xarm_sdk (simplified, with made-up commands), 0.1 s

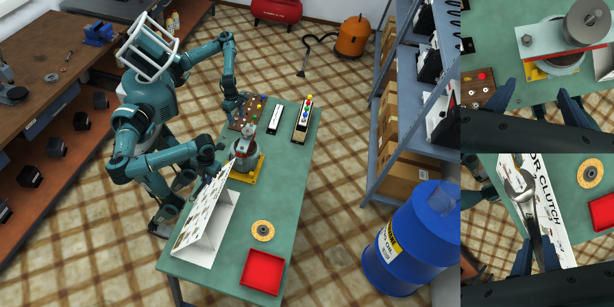R 430 -346 1101, 0 0 -100, 98 -20 0, 17. L 423 128 1008, 27 -13 -95, -42 -91 0, 69. Base. Camera 699 -1061 2150, -16 63 -76, 96 29 4
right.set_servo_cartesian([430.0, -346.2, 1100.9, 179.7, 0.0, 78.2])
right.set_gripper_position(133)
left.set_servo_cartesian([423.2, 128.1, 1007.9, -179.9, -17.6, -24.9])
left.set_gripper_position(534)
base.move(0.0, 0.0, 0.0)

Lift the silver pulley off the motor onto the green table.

right.set_servo_cartesian([430.3, -346.5, 1101.4, 179.8, 0.0, 78.2])
right.set_gripper_position(0)
left.set_servo_cartesian([456.7, 94.1, 1055.0, -179.6, -24.3, -12.1])
left.set_gripper_position(585)
